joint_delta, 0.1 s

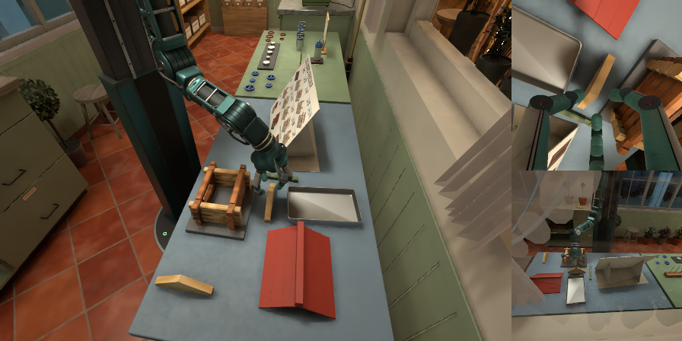R joints 6 3 83 28 -55 134, 449 1 96, 0 0 -100, -87 -50 0, 43, tips 0 -30 152, 26 15 152, -26 15 152. Torso joints 827. Base. Camera 747 -400 666, -46 53 -71, 77 63 -3

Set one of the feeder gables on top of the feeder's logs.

R500504475507518487501t500500500i500500500m500500500
